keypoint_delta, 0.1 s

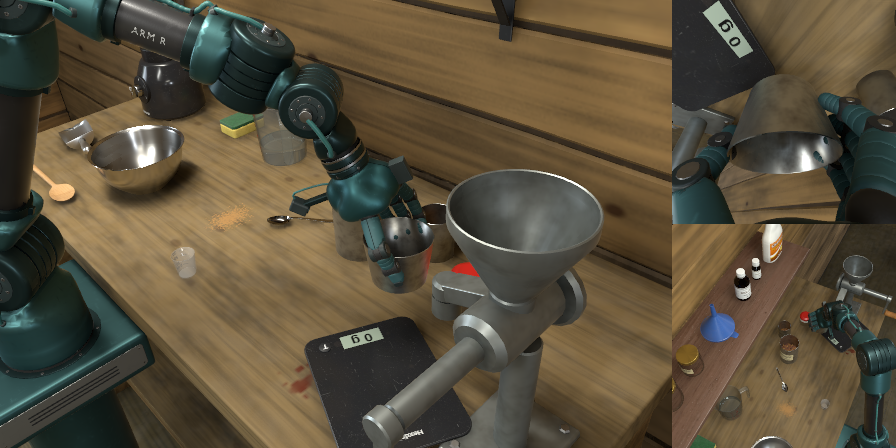R 48 528 685, 41 91 -6, 15 0 99, 86, tips 0 -54 144, 35 40 146, 12 50 146, -12 51 146, -35 41 147. Camera 663, -4 57 82, 100 7 0

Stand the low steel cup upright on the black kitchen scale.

R471506471501500514495500485t500512500i500495499m500494500r500495500l500493500
